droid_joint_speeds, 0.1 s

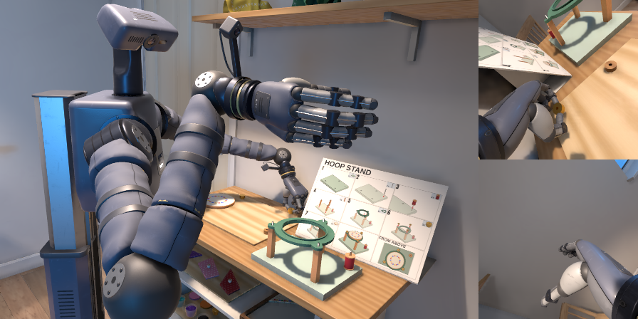R joints 33 66 15 142 14 -108 135, 428 -469 555, 99 -13 0, -13 -99 -7, 96, tips 15 -12 123, 21 106 124, 4 106 125, -13 107 122, -28 104 102. L joints 54 52 -61 67 101 -61 -59, 585 336 41, -4 2 -100, -49 87 3, 9, tips 18 -29 107, 18 -63 108, 7 -43 64, -10 -41 57, -22 -41 51. Torso joints 718. Base. Camera 227 -932 600, 11 96 -26, 99 -10 4

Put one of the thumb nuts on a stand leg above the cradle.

[0.00, 0.00, 0.00, 0.00, 0.00, 0.00, 0.00, 0.00, 0.000, 0.000, 0.000, 0.000, 0.000, 0.000, 0.000, 0.000, 0.000, 0.000, 0.000, 0.000, 0.000, 0.000, 0.000, 0.16, 0.16, -0.17, 0.82, -0.38, -0.19, 1.12, 1.00, 0.000, 0.000, 0.000, 0.000, 0.000, 0.000, 0.000, -0.010, -0.006, -0.009, -0.011, -0.013, 0.000, 0.000, 0.000, 0.000, 0.000, 0.000, 0.00]
